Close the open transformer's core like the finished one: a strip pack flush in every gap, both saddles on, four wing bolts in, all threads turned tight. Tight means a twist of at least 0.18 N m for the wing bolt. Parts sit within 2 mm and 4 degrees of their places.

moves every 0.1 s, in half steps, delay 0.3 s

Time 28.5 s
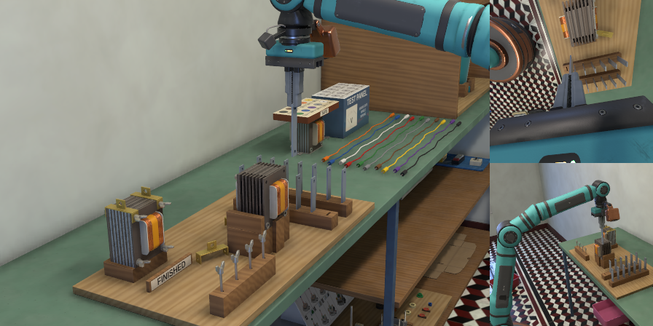C518 R522587602499600498414500551003

hold
R502500499
hold
R503500501
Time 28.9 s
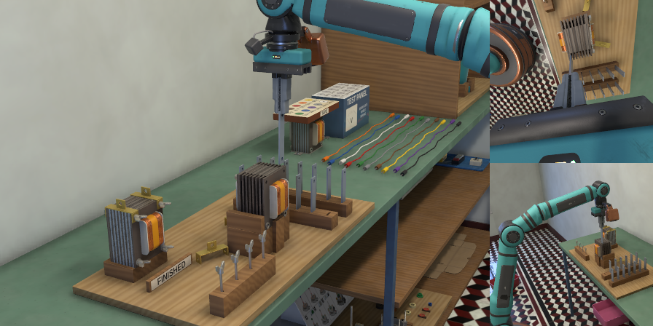C518 R517589599498600496414500551003

R503502501
R501506502498500501500
R501512502
R503520501
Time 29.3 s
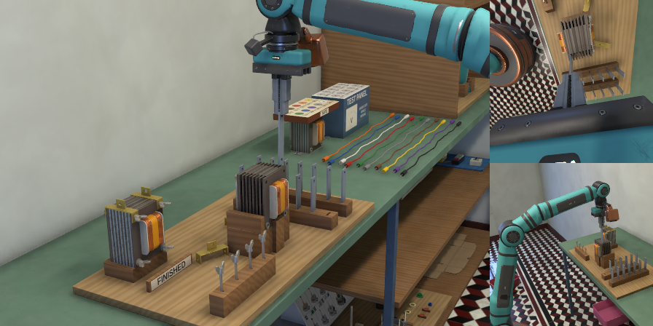C518 R517589599498600496414500551003

R502530499
R502544496
R498558494
R497568492
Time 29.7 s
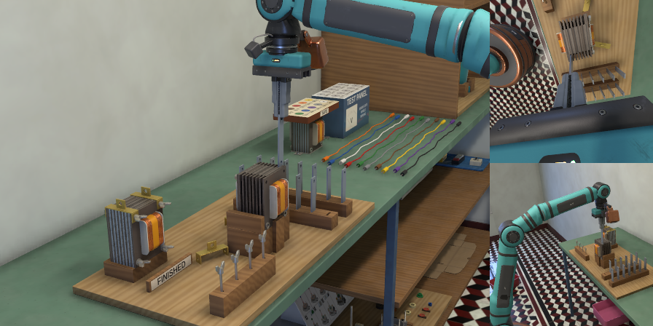C518 R517591599497600495414500551003

R498574494
R501574494
R502572496503500501500
R501566497504500499500
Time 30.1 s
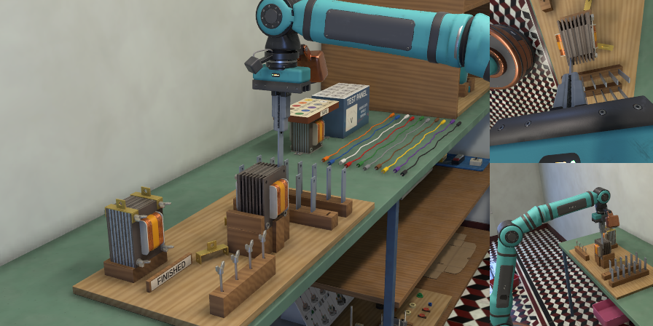C518 R516599598497600495414500551003

R499558496508500497500
R499542496507500496500
R499526496
hold
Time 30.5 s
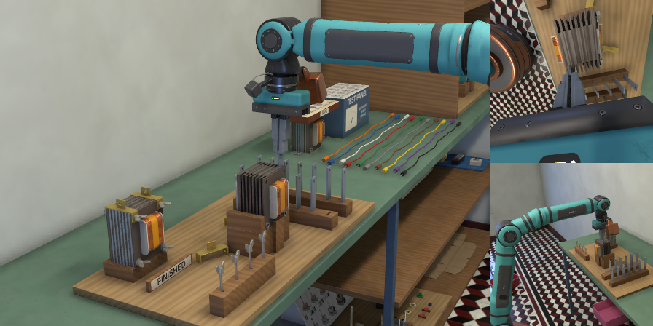C518 R516611598497600496414500551003

hold
hold
hold
R502496499500500500515
